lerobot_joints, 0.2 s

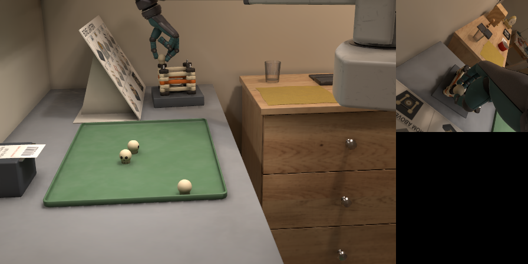R joints 20 88 321 -19 -102 126, 758 -319 142, 20 12 -97, -82 -51 -24, 21, tips 15 29 122, 24 65 123, 6 65 123, -7 29 64, -17 31 56. Torso joints 709. Base. Camera -7 1170 431, 38 -87 -31, -92 -39 -2
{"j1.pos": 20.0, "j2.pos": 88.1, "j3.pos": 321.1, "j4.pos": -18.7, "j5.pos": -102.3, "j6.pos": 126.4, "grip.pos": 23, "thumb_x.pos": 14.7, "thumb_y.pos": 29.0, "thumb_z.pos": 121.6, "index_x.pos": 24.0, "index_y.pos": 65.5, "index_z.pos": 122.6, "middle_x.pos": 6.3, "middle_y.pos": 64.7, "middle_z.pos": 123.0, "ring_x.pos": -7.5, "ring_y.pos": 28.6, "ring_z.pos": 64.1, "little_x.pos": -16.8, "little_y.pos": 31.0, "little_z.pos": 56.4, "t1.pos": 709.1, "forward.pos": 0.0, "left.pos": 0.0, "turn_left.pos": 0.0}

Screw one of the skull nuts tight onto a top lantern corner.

{"j1.pos": 19.8, "j2.pos": 88.1, "j3.pos": 313.8, "j4.pos": -20.2, "j5.pos": -99.9, "j6.pos": 119.7, "grip.pos": 24, "thumb_x.pos": 14.4, "thumb_y.pos": 28.4, "thumb_z.pos": 121.4, "index_x.pos": 23.8, "index_y.pos": 65.7, "index_z.pos": 122.6, "middle_x.pos": 6.5, "middle_y.pos": 65.1, "middle_z.pos": 122.9, "ring_x.pos": -7.5, "ring_y.pos": 27.6, "ring_z.pos": 64.1, "little_x.pos": -16.3, "little_y.pos": 31.1, "little_z.pos": 57.1, "t1.pos": 709.1, "forward.pos": 0.2, "left.pos": 0.1, "turn_left.pos": 0.0}
